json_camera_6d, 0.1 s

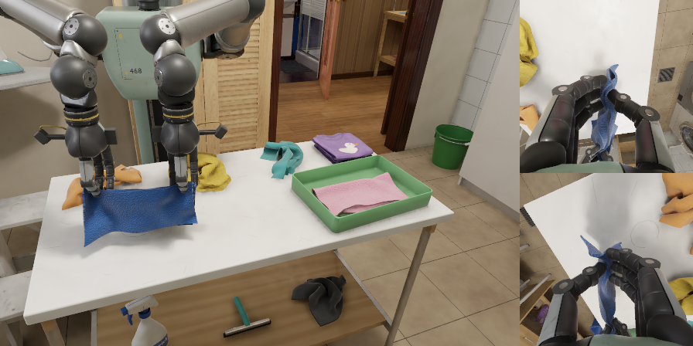R -343 31 783, -3 88 47, -13 -47 87, 5, tips 0 -9 143, 23 8 145, 0 13 146, -23 9 145. L -165 23 806, -3 88 46, 14 46 -87, 6, tips 0 10 143, 23 -8 145, 0 -14 147, -23 -9 146. Base. Camera 1374, 3 -86 -51
{"right": {"position": [-0.343, 0.031, 0.783], "rotation": [-0.991, 0.037, -0.129, -0.132, -0.467, 0.875], "gripper": 0.005, "thumb": [0.000, -0.009, 0.143], "index": [0.023, 0.008, 0.145], "middle": [0.000, 0.013, 0.146], "ring": [-0.023, 0.009, 0.145]}, "left": {"position": [-0.165, 0.023, 0.806], "rotation": [0.990, -0.037, 0.136, 0.138, 0.464, -0.875], "gripper": 0.006, "thumb": [0.000, 0.010, 0.143], "index": [0.023, -0.008, 0.145], "middle": [0.000, -0.014, 0.147], "ring": [-0.023, -0.009, 0.146]}, "base": [0.000, 0.000, 0.000]}

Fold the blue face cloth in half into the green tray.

{"right": {"position": [-0.340, 0.012, 0.770], "rotation": [-0.990, 0.044, -0.135, -0.141, -0.452, 0.881], "gripper": 0.000, "thumb": [0.000, -0.002, 0.139], "index": [0.023, 0.007, 0.144], "middle": [0.000, 0.007, 0.145], "ring": [-0.023, 0.006, 0.144]}, "left": {"position": [-0.162, 0.002, 0.795], "rotation": [0.989, -0.036, 0.147, 0.147, 0.449, -0.882], "gripper": 0.000, "thumb": [0.000, 0.001, 0.139], "index": [0.023, -0.005, 0.145], "middle": [0.000, -0.007, 0.144], "ring": [-0.023, -0.005, 0.145]}, "base": [0.000, 0.000, 0.000]}
